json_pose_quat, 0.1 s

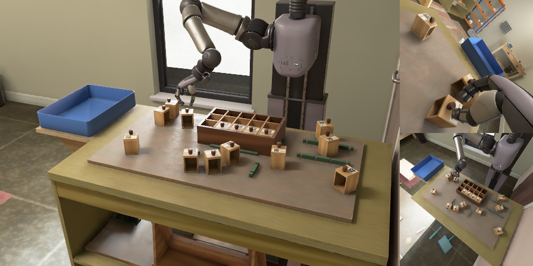R 386 -332 118, 0 -1 -100, 18 -98 1, 21, tips 12 22 105, 20 56 105, 6 56 105, -8 34 55. Base. Camera 1660 297 721, -81 -37 -46, -40 92 -3
{"arm": {"position": [0.386, -0.332, 0.118], "rotation": [0.004, 0.996, 0.089, 0.001], "gripper": 0.021, "thumb": [0.012, 0.022, 0.105], "index": [0.020, 0.056, 0.105], "middle": [0.006, 0.056, 0.105], "ring": [-0.008, 0.034, 0.055]}, "base": [0.000, 0.000, 0.000]}

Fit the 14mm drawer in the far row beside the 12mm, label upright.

{"arm": {"position": [0.387, -0.332, 0.099], "rotation": [0.004, 0.996, 0.088, 0.001]}}
